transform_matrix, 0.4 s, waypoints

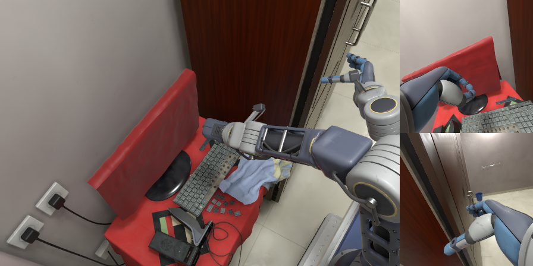R 507 -199 484, 86 -18 -48, -21 -98 0, 81, tips 13 -10 103, 18 89 104, 3 90 105, -11 90 102. L 720 35 321, 27 -34 -90, -93 -34 -15, 0, tips 14 -33 102, 15 -45 102, 5 -37 61, -8 -34 54. Camera 397 418 1168, 36 -35 -86, -80 -60 -9
right matrix: 0.467 -0.207 0.860 0.507 -0.098 -0.978 -0.182 -0.199 0.879 0.001 -0.477 0.484; gripper: 0.081; thumb: 0.013 -0.010 0.103; index: 0.018 0.089 0.104; middle: 0.003 0.090 0.105; ring: -0.011 0.090 0.102
left matrix: 0.258 -0.927 0.274 0.720 -0.877 -0.343 -0.336 0.035 0.405 -0.153 -0.901 0.321; gripper: 0.000; thumb: 0.014 -0.033 0.102; index: 0.015 -0.045 0.102; middle: 0.005 -0.037 0.061; ring: -0.008 -0.034 0.054

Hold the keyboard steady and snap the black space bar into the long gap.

right matrix: 0.466 -0.207 0.860 0.507 -0.098 -0.978 -0.182 -0.200 0.879 0.000 -0.476 0.484
left matrix: 0.139 -0.943 0.304 0.756 -0.963 -0.200 -0.181 -0.013 0.231 -0.267 -0.935 0.185; gripper: 0.008; thumb: 0.013 -0.025 0.104; index: 0.013 -0.054 0.105; middle: 0.005 -0.037 0.062; ring: -0.008 -0.034 0.055
